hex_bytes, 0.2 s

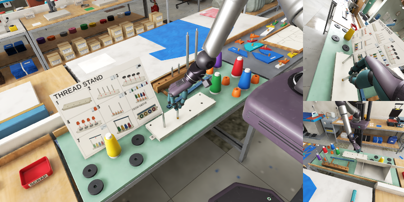R 50 593 652, -4 100 -1, -99 -4 -14, 1, tips 15 38 124, 24 54 126, 6 53 125, -10 43 58, -21 41 52. Base. Camera 690, -7 64 76, 99 11 0

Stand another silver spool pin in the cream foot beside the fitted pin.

8037FE82B800800800FFF800800800800800800800800800800800800800800800800800800
